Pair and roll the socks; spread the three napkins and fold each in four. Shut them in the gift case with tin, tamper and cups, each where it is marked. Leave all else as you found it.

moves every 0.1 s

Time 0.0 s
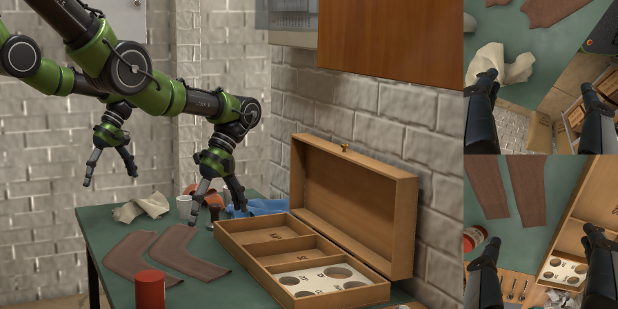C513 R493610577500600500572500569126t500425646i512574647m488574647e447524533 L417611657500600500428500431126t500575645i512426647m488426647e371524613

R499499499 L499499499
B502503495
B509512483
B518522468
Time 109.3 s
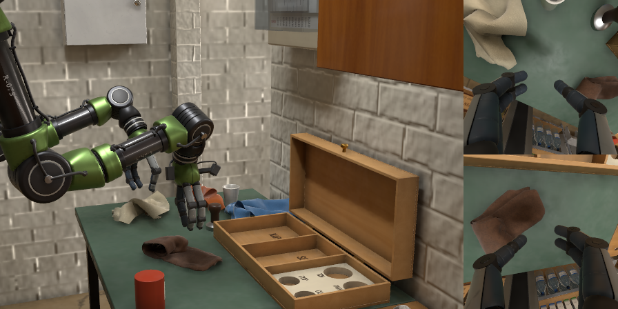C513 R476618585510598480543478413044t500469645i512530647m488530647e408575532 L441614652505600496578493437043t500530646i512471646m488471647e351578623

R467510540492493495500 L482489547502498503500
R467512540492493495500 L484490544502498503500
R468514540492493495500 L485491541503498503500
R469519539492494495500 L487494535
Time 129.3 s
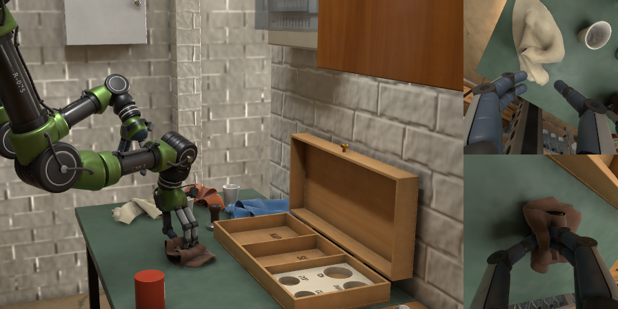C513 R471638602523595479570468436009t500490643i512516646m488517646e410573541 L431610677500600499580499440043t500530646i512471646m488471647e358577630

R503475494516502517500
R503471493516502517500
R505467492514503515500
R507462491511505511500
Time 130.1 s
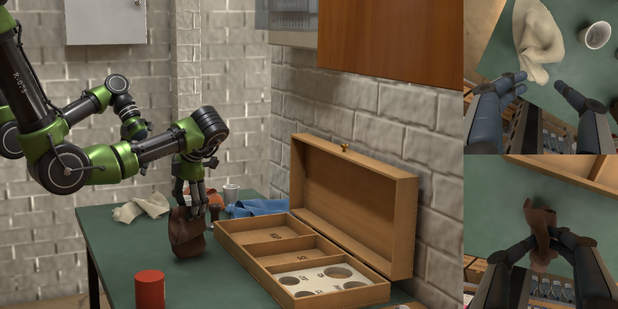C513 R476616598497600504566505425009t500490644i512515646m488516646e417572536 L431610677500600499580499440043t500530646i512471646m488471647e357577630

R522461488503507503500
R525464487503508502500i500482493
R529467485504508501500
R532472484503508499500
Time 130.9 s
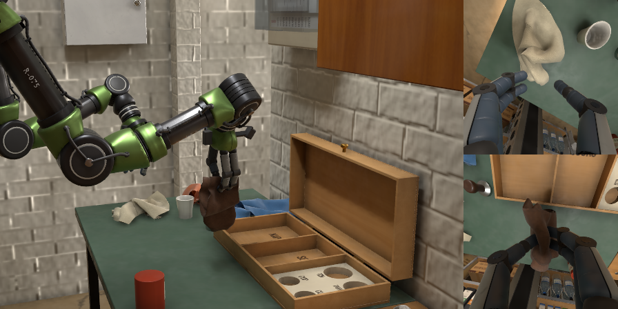C513 R497595588499599512552511415009t500490644i512515646m488516646e430567536 L431610677500600499580499440043t500530646i512471646m488471647e357577630

R540485485503507496500
R541486485503506496500
R541488485503506496500
R542490486503506496500
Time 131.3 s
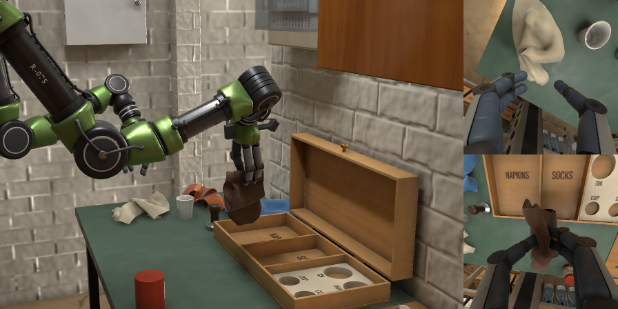C513 R511591584504599516546512412009t500490644i512515646m488516646e438563534 L432610677500600499580499440043t500530646i512471646m488471647e357577630

R542492486503506496500
R542494486503506497500
R540495486502506497500
R533496488502505497500
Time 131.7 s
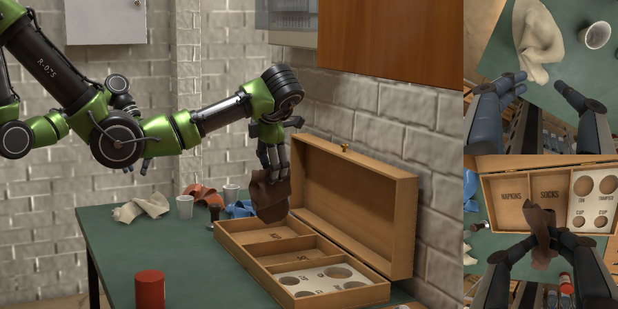C513 R526589579508598518540514410009t500490644i512515646m488516646e446558533 L432610677500600499580499440043t500530646i512471646m488471647e357577630

R524498492
R513499495
R505499498500501499500
hold
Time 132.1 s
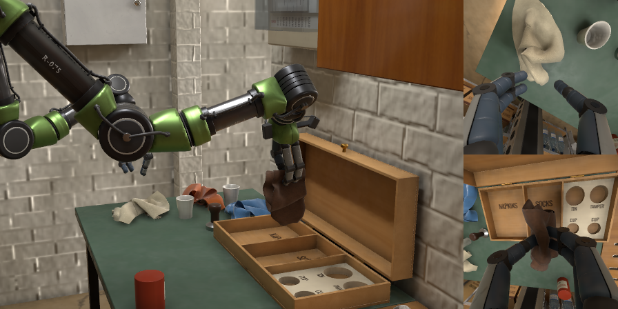C513 R532589577511598519538514409009t500490644i512515646m488516646e450555532 L432610677500600499580499440043t500530646i512471646m488471647e357577630

hold
hold
hold
R499499499
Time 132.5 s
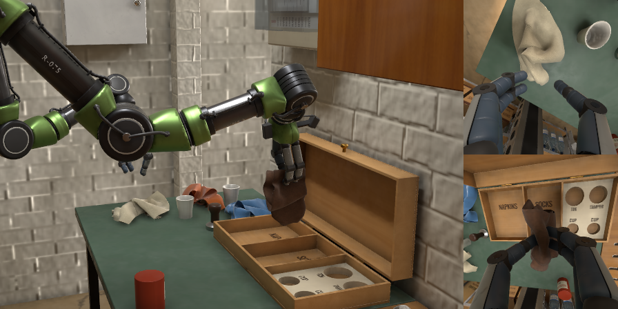C513 R532589577511598519538513408009t500490644i512515646m488516646e450555532 L431610677500600499580499440043t500530646i512471646m488471647e357577630

hold
hold
hold
R498499500
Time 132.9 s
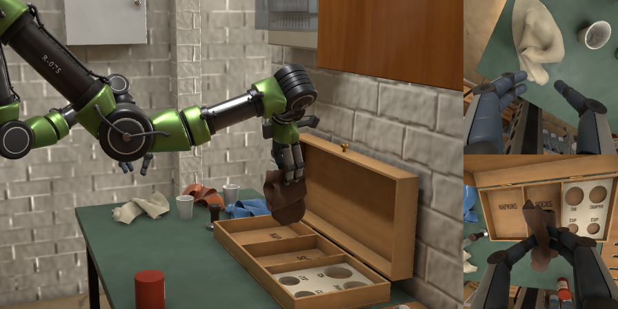C513 R532588577511598519538513408009t500490644i512515646m488516646e450555532 L432610677500600499580499440043t500530646i512471646m488471647e357577630

hold
R498500500
R499503499e501503500 L499499500e502504502
R499508499e501508500 Le503509503
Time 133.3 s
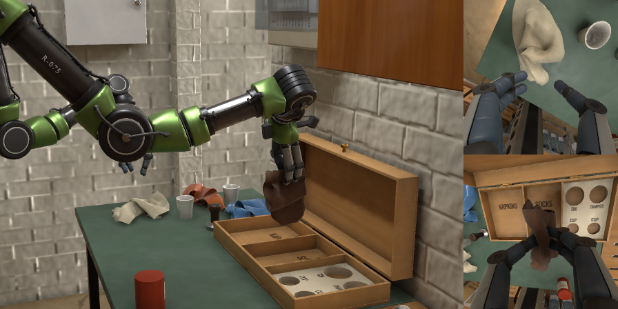C513 R532589577511598519538513409009t500490644i512515646m488516646e450555532 L431610677500600499580499440043t500530646i512471646m488471647e357577630

R499513499e502513500 Le504514504
R499516500e501517500 Le505517505
R499519500e501520500 Le507520506
R499522500e501522500 Le508522507
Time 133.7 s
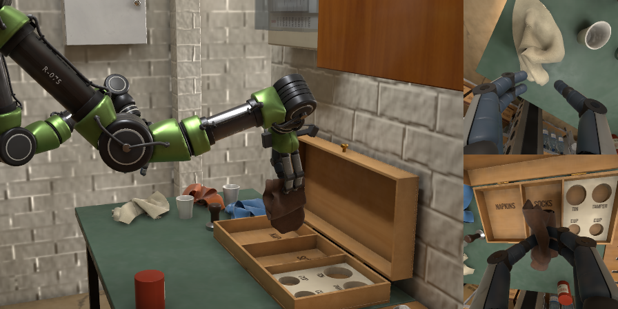C513 R532594577511598519538513408009t500490644i512515646m488516646e450561532 L431610677500600500580499440043t500530646i512471646m488471647e359583631

R499523500e501524500 L499498499e508523508
R499524499e501524500 Le509524508
R499524499e501524500 Le509523509
R499522499e501523500 L499499500e509522509
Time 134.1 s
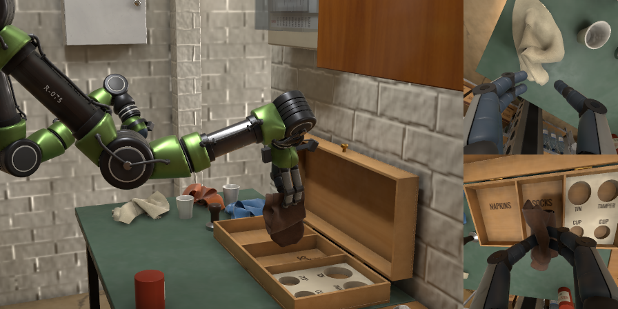C513 R532603577511598519538513408009t500490644i512515646m488516646e450569532 L431610677500600500580499440043t500530646i512471646m488471647e361591633

R499520500e501520500 L499500500e509519508
R499516500e501517500 Le507516507
R499513500e501513500 Le506512506
R499508499e501508500
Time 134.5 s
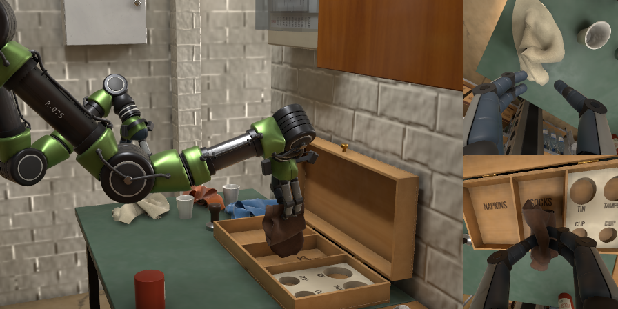C513 R532609577511598519538513408009t500490644i512515646m488516646e450576532 L431610677500600500580499440043t500530646i512471646m488471647e363597635

R499504499
hold
hold
hold
R500503500
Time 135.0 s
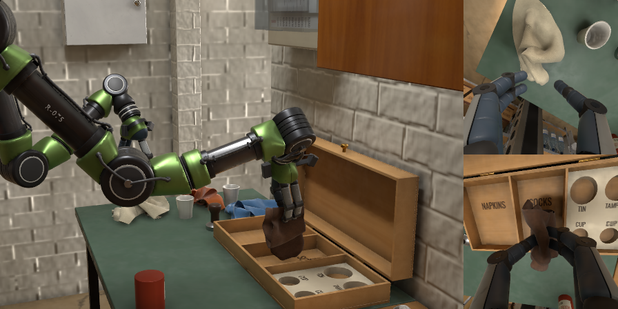C513 R532610577511598519538513408009t500490644i512515646m488516646e450577532 L431610677500600499580499440043t500530646i512471646m488471647e364598636

R500507500
R501513501
R501517502
R500519504
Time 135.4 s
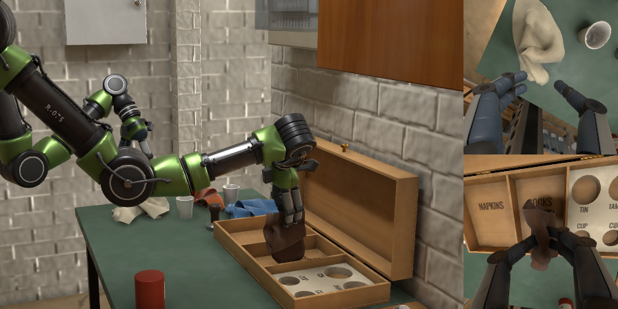C513 R533614577511598519538513409009t500490644i512515646m488516646e450577532 L431610677500600499580499440043t500530646i512471646m488471647e364598636

R498519506
R495517509
R494516512501501500500
R493514515
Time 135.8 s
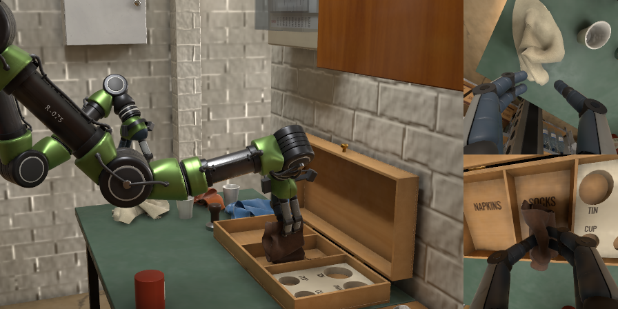C513 R532620580511598519538514408009t500490644i512515646m488516646e449577533 L431610677500600499580499440043t500530646i512471646m488471647e364598636

R492513516
R492513516
R493513514501500500500
R496510507505500501500
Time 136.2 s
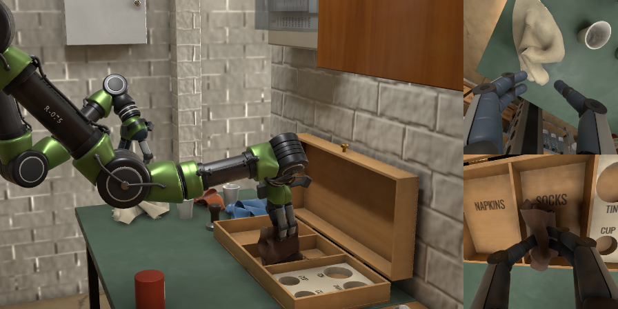C513 R530625586511597520538514408009t500490644i512515646m488516646e447578535 L431610677500600499580499440043t500530646i512471646m488471647e364598636

R500507498509499503500
R503506489512498504500
R505505485513498505500
R505506484513498506500 L500500499
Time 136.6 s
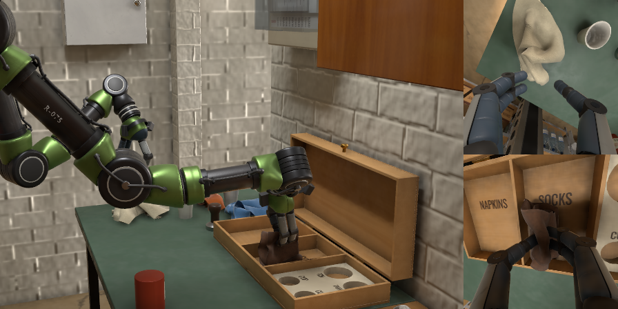C513 R530628584507595531538526411008t500490644i512515646m488516646e449577532 L431610677500600499580499440043t500530646i512471646m488471647e364598636

R505508484513498506500
R505511484512498506500
R505513483512498506500
R505511486510498505500
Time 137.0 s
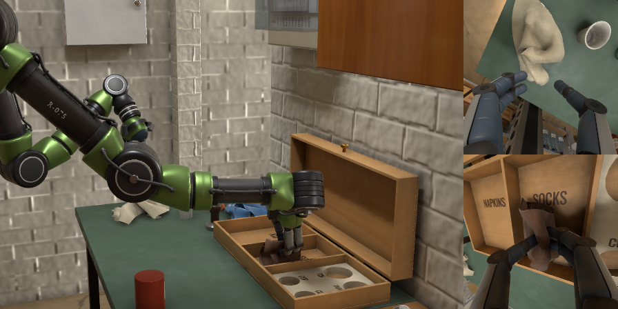C513 R532631579499590544538541417008t500490644i512514646m488516646e455572528 L432610677500600499580499440043t500530646i512471646m488471647e364598636

R503508489507499503500
R501505493504499502500
hold
hold
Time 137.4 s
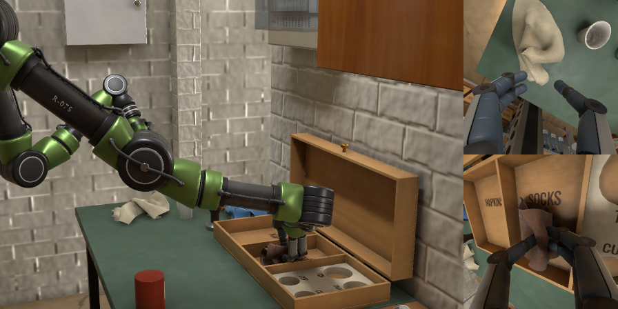C513 R533633577496586550538548421008t500489644i512514646m488514645e460567527 L431610677500600499580499440043t500530646i512471646m488471647e364598636

hold
hold
hold
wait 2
R498501498500500500500t500520489m500485494
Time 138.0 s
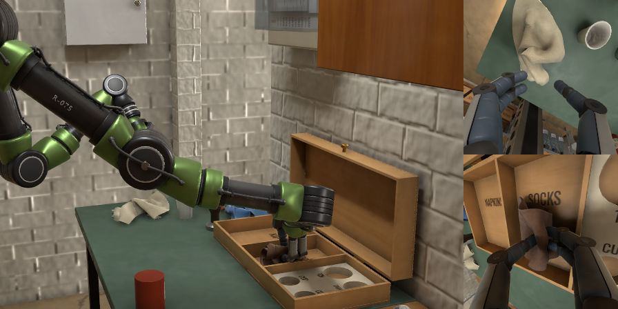C513 R533633577495587550538548421008t500489644i512514646m488514645e461567527 L431610677500600499580499440043t500530646i512471646m488471647e364598636

R498500499499500499500t500511494i500491496m500493497
R498499499497501499500t500494500i500505500m500505500
R498498500496501498500t500484501i500513501m500514501 L499499499
R497497500494501498500t500483501i500514501m500515501
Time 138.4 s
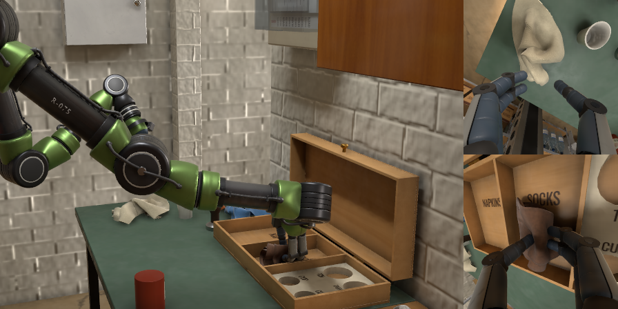C513 R533633577497588547538544419023t500479645i512521646m488517645e459569527 L432610677500600499580499440043t500530646i512471646m488471647e364598636

R497497501493501497500t500485501i500512500m500516501
R497498501492501497500t500493500m500515501
R498498501492501497500t500499500i500506500m500514501
R498498501492502497500t500502500m500512501
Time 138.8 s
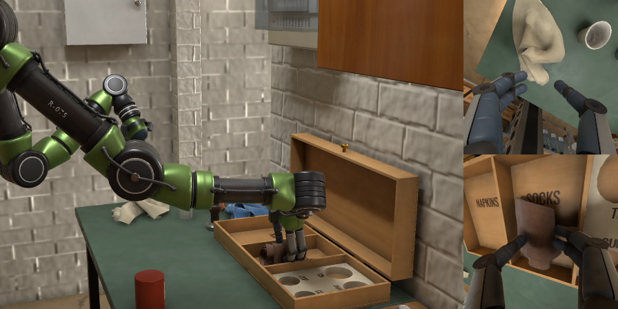C513 R533632578501592539538536415042t500469645i512530646m488527646e455573529 L431610677500600499580499440043t500530646i512471646m488471647e364598636

R498497500492502497500t500501500i500502500m500506501
R499494499492502496500t500503499i500496500m500498500
R499490498491502496500t500507498i500492499m500492499
R499483499489502496500t500509497i500490498m500489498
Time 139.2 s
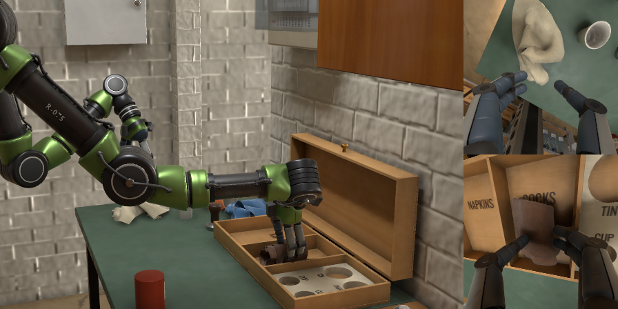C513 R533630577505595529537525411034t500474644i512526646m488525646e452575530 L432610677500600499580499440043t500530646i512471646m488471647e364598636

R497476499487502495500t500507499
R496471499488502496500t500503500i500496500
R494468499489503496500t500493503i500506502m500507502
R492467500491503498500t500492502
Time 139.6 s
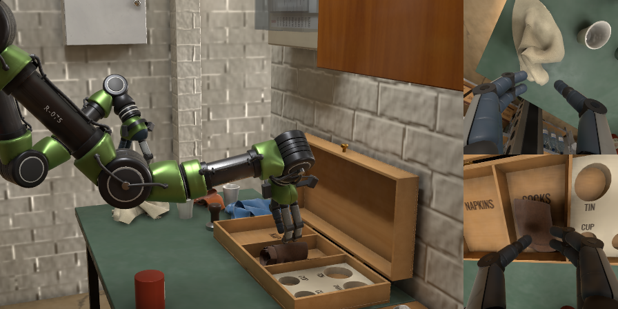C513 R532621577511598516536511407030t500475645i512524646m488523646e449578532 L432610677500600499580499440043t500530646i512471646m488471647e364598636

R491467499492503498500
R490467499494503499500
R489468500494502499500
R490473500495502499500
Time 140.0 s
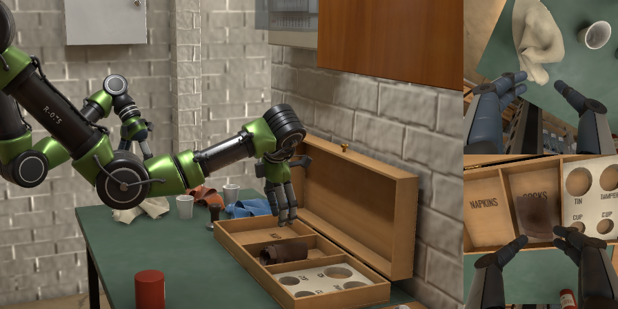C513 R529610577512599508533503406039t500471645i512527647m488527647e447579534 L432610677500600499580499440043t500530646i512471646m488471647e364598636

R492479500
R495487500498501500500
hold
hold
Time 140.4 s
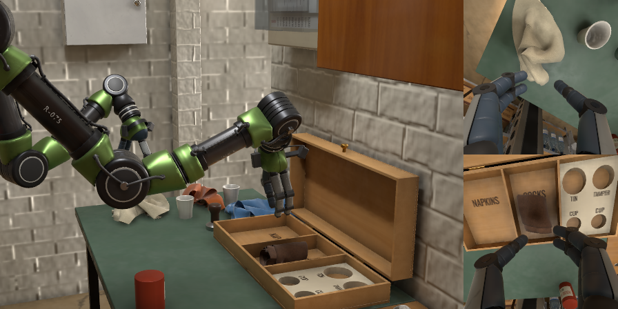C513 R527606577513599505532501405039t500471645i512528647m488527647e447579535 L431610677500600499580499440043t500530646i512471646m488471647e364598636

hold
R499499499
hold
R496499497500500499500t500493500i500508500m500508500
R489500491501500498500t500484500i500516500m500516500
R479502484501500497500t500478500i500522500m500523500
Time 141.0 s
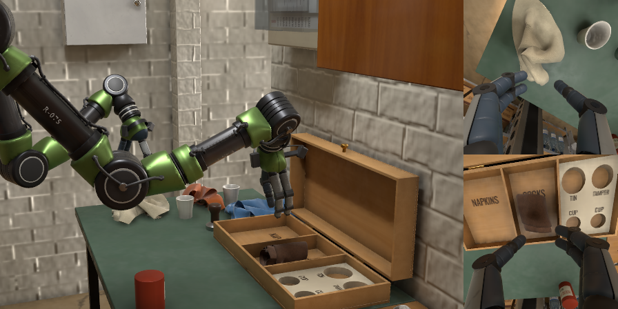C513 R526606576514599505532501405052t500465645i512534647m488533647e445580535 L432610677500600499580499440043t500530646i512471646m488471647e364598636

R468504475502500496500
R460505469502500495500
R456506466502500495500
R455507466502500495500
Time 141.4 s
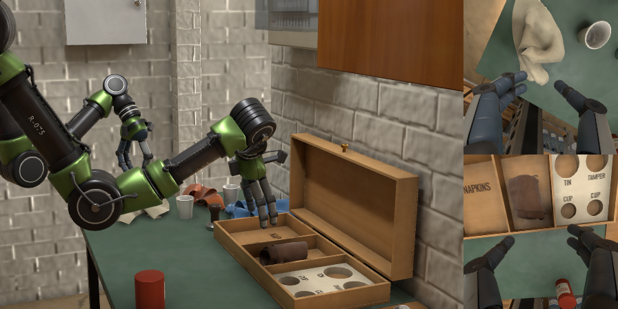C513 R515608567519598508532501405085t500448645i512550647m488551647e432589529 L431610677500600499580499440043t500530646i512471646m488471647e364598636

R455508467502500495500
R454508468502500495500
R454508468502500495500
R453509469502500495500
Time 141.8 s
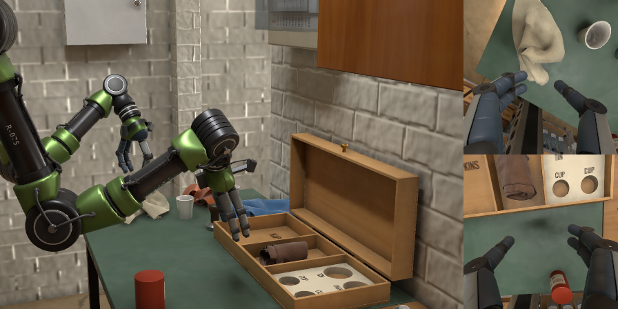C513 R500611556526596510532502405085t500448645i512550647m488551647e415596523 L432610677500600499580499440043t500530646i512471646m488471647e364598636

R453509469501500496500
R453508470501500496500
R453507471
R452507471501500498500
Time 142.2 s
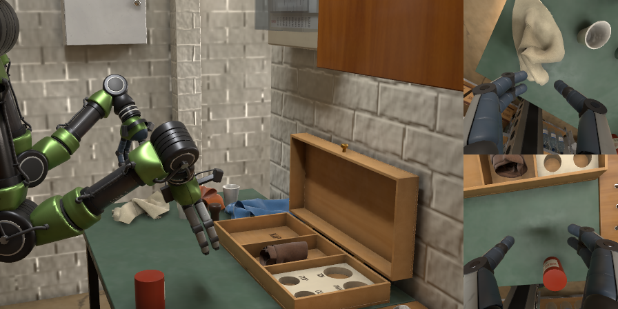C513 R484613546530595512532502405085t500448645i512550647m488551647e395599520 L431610677500600499580499440043t500530646i512471646m488471647e364598636

R452507472501500498500
R451509472501500498500
R452511473500500498500
R457518476500500498500
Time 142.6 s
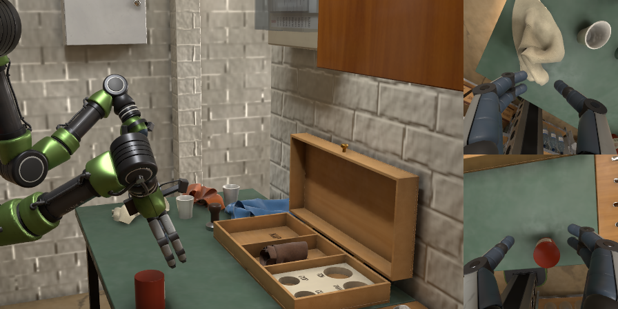C513 R468616536533593513532502405085t500448645i512550647m488551647e376599521 L431610677500600499580499440043t500530646i512471646m488471647e364598636

R467530482500498498500
R478537489499498498500
R488537494499497499500
R494528497
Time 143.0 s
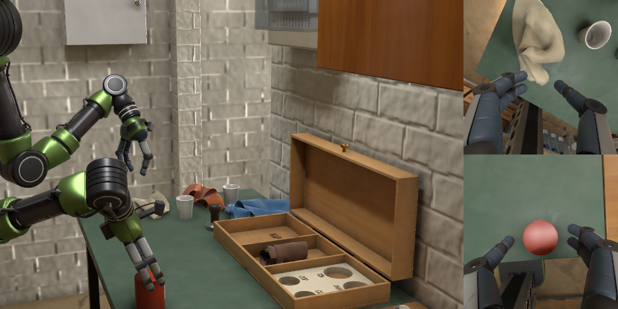C513 R459627532535593514535501406085t500448645i512550647m488551647e364596525 L431610677500600499580499440043t500530646i512471646m488471647e364598636

R497516498
hold
hold
R499500500
hold
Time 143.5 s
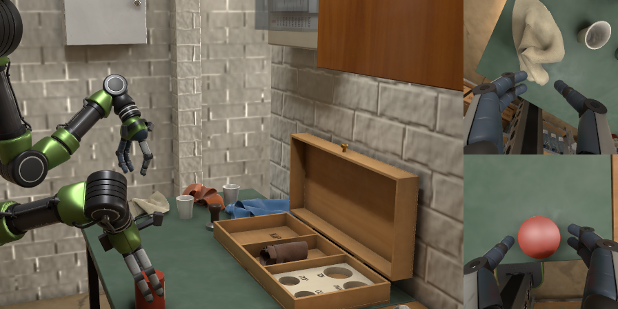C513 R458631531535593514535501407085t500448645i512550647m488551647e363596525 L431610677500600499580499440043t500530646i512471646m488471647e364598636

Rt500504500i500497500m500498500
R501500500t500512500i500489500m500489500
Rt500512500i500489500
R501499500t500512500i500488500m500489500
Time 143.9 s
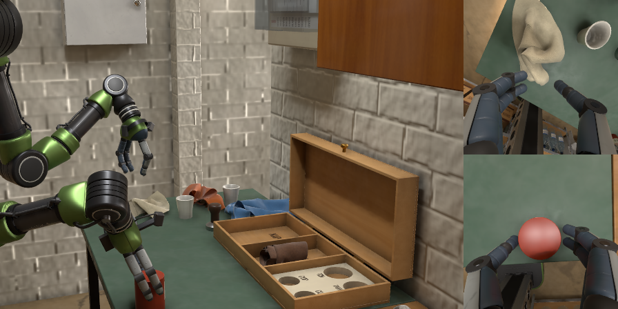C513 R459631532535593514535501406066t500458645i512541647m488542647e363596525 L431610677500600499580499440043t500530646i512471646m488471647e364598636

Rt500511500i500488500m500489500
R500499500t500505500i500495500m500489500
Rt500498500i500499500m500495500
Rt500503499i500497499m500499499
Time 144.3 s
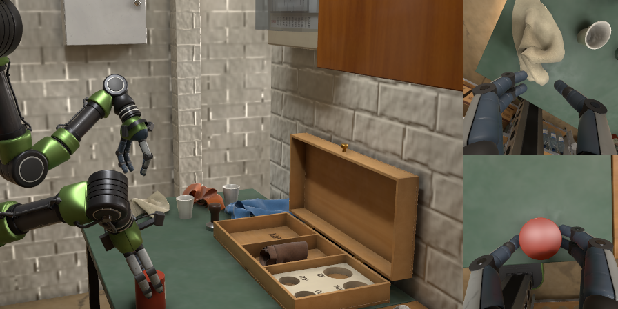C513 R459631532535593514535501406056t500462646i512536647m488535647e363596525 L431610677500600499580499440043t500530646i512471646m488471647e364598636

Rt500511498i500492498m500495498
Rt500519497i500488498m500490498
Rt500520496i500486498m500487498
Ri500485498m500486498
Ri500484497
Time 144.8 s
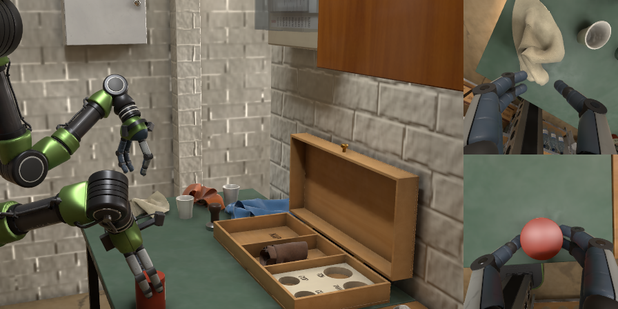C513 R459631532535593514535501406052t500466645i512535647m488535647e363596525 L431610677500600499580499440043t500530646i512471646m488471647e364598636

Rm500485497
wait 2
R502491501
R507482502
R517471506
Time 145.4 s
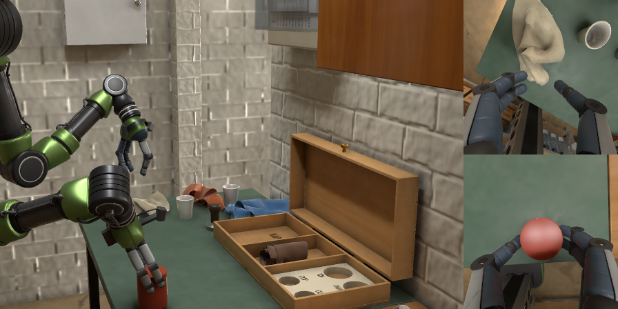C513 R461628532535593514535501406052t500466645i512535647m488535647e364596524 L431610677500600499580499440043t500530646i512471646m488471647e364598636

R526466509
R537469512
R545476513
R550483513
